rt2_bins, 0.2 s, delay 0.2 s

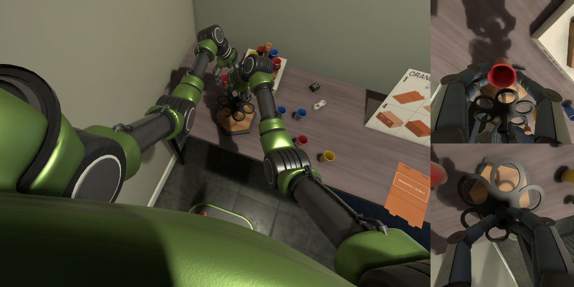R 616 113 970, -1 -6 -100, -26 -96 6, 16, tips 0 -18 145, 12 16 146, -12 14 146. L 721 198 961, -2 2 -100, 56 -83 -2, 37, tips 0 28 146, 12 -26 146, -12 -26 147. Base. Camera 91 21 1716, 37 13 -92, 34 -94 0

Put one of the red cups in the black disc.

0 128 128 118 128 128 128 252 128 128 128 128 128 128 128 128 128 128 128 128 128 128 128 210 128 128 128 128 128 128 128 128 128 128 128 128
